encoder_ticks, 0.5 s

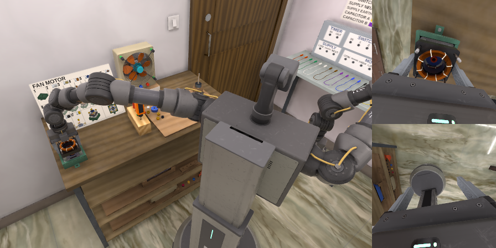R joints 127 15 -134 144 -43 0 -156, 341 -179 915, 0 0 -100, 0 -100 0, 110. L joints 63 138 -129 60 -43 44 -85, -285 758 899, 0 0 -100, 94 -34 0, 88. Torso joints 675. Base. Camera -587 -133 1762, 61 42 -67, 58 -81 2
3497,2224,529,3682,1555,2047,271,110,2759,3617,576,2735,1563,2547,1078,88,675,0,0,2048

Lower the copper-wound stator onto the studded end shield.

3497,2225,528,3682,1555,2047,270,110,2764,3616,573,2736,1565,2544,1080,78,676,0,0,2048
